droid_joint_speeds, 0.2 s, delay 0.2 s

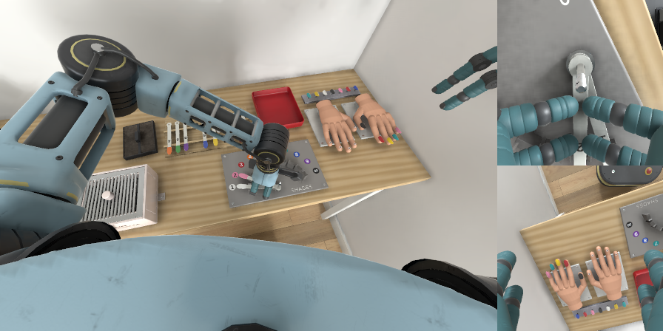R joints 3 132 11 107 -46 89 110, 385 -352 1163, 0 0 -100, 0 100 0, 112, tips 19 -66 131, 19 66 131, -19 66 131, -19 -66 131. L joints 91 10 -114 108 -97 67 -94, 333 -19 832, 0 0 -100, -97 23 0, 2, tips 19 9 109, 19 -9 109, -19 -9 109, -19 9 109. Torso joints 695. Base. Head 6 63. Camera 116 5 1375, 45 5 -89, 11 -99 0

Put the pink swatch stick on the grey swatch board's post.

[0.00, 0.00, 0.00, 0.00, 0.00, 0.00, 0.00, 0.00, 0.000, 0.000, 0.000, 0.000, 0.000, 0.000, 0.000, 0.000, 0.000, 0.000, 0.000, 0.000, 0.00, 0.00, 0.00, 0.00, 0.00, 0.00, 0.00, 0.98, 0.000, 0.011, 0.007, 0.000, -0.017, 0.008, 0.000, -0.025, 0.011, 0.000, 0.018, 0.010, 0.000, 0.000, 0.000, 0.00, 0.00, 0.00]
